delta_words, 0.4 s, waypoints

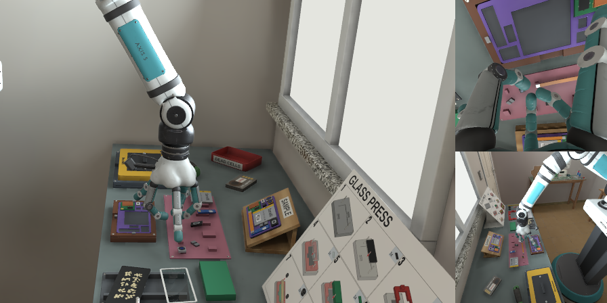R -77 578 1168, 0 100 0, 86 0 51, 15, tips 0 -15 133, 110 -36 132, 9 12 133, -9 13 133, -112 -37 130. Camera 615, 3 33 94, 100 -9 0

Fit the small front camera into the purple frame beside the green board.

R right 24 down 3 near 20 cw 16 open 1t500500500i503499498m500500500r500500500l499500500
